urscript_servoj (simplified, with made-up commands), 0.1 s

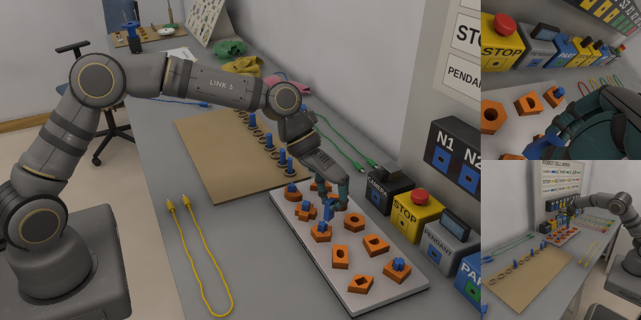R joints -22 38 -39 80 -12 49 67, 586 -127 115, 1 -1 -100, 41 -91 1, 7, tips 12 29 104, 20 49 106, 5 49 105. Torso joints 525. Base. Camera 248 -642 635, 25 79 -56, 93 -35 -7
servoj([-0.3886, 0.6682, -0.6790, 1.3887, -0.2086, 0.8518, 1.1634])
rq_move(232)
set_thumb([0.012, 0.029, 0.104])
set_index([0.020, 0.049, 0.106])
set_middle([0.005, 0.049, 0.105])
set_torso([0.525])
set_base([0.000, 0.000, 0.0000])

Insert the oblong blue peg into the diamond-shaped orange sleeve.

servoj([-0.2111, 0.7816, -0.7060, 1.2362, -0.1428, 0.9337, 1.1984])
rq_move(255)
set_thumb([0.014, 0.040, 0.101])
set_index([0.019, 0.045, 0.103])
set_middle([0.005, 0.044, 0.103])
